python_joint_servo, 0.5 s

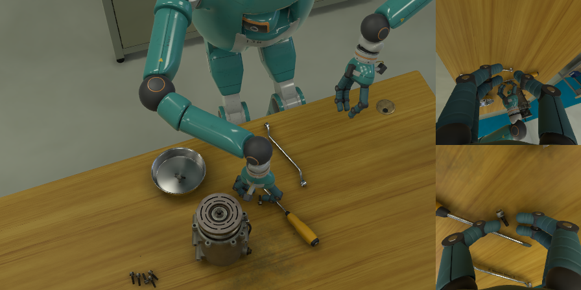R joints 99 53 -72 78 -95 84 -6, 599 -178 5, 0 0 -100, -60 -80 0, 23, tips 0 -21 129, 12 19 130, -12 19 130. L joints 134 78 -100 126 89 -50 -91, 497 105 160, 34 -34 -88, 94 21 28, 18, tips 0 18 145, 12 -17 147, -12 -17 147. Torso joints 375. Camera 1522 -479 1729, -54 12 -83, 28 96 -4
right.servo_j([1.733, 0.919, -1.251, 1.362, -1.650, 1.460, -0.103])
right.gripper.move(0.023)
right.move_thumb(0.000, -0.021, 0.129)
right.move_index(0.012, 0.019, 0.130)
right.move_middle(-0.012, 0.019, 0.130)
left.servo_j([2.346, 1.358, -1.753, 2.199, 1.548, -0.865, -1.593])
left.gripper.move(0.018)
left.move_thumb(0.000, 0.018, 0.145)
left.move_index(0.012, -0.017, 0.147)
left.move_middle(-0.012, -0.017, 0.147)
torso.move(0.375)

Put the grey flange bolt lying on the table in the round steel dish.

right.servo_j([1.731, 0.929, -1.255, 1.345, -1.645, 1.456, -0.423])
right.move_thumb(0.000, -0.020, 0.129)
right.move_index(0.012, 0.020, 0.131)
right.move_middle(-0.012, 0.020, 0.130)
left.move_thumb(0.000, 0.018, 0.146)
